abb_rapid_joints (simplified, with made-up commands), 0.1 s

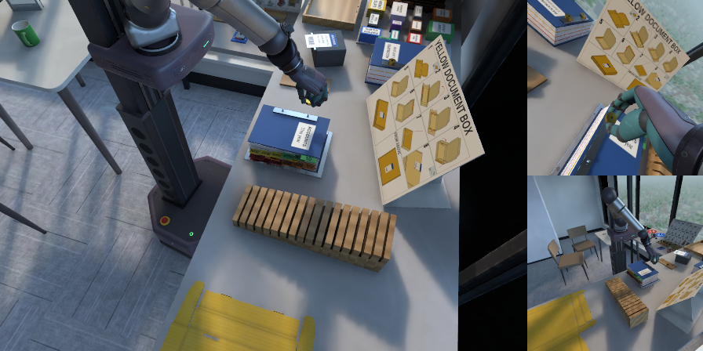R joints 31 51 51 124 50 -31 -76, 483 113 143, -1 -1 -100, 96 28 -1, 16, tips 15 30 124, 24 63 126, 6 60 125, -10 43 56, -22 42 51. Torso joints 891. Base. Camera 708 -597 882, -26 47 -84, 89 45 -2
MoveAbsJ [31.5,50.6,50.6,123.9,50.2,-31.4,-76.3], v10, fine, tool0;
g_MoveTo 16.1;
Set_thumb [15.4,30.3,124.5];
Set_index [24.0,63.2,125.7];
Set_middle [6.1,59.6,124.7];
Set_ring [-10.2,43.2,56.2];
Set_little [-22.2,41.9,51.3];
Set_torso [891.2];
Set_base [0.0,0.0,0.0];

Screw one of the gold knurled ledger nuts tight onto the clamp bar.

MoveAbsJ [34.5,51.6,49.8,123.7,46.0,-27.8,-78.0], v150, fine, tool0;
g_MoveTo 1.0;
Set_thumb [16.7,39.7,122.3];
Set_index [22.7,56.2,123.6];
Set_middle [6.1,57.3,123.7];
Set_ring [-10.3,43.4,55.9];
Set_little [-21.9,42.0,51.3];
Set_base [0.0,-0.1,0.0];
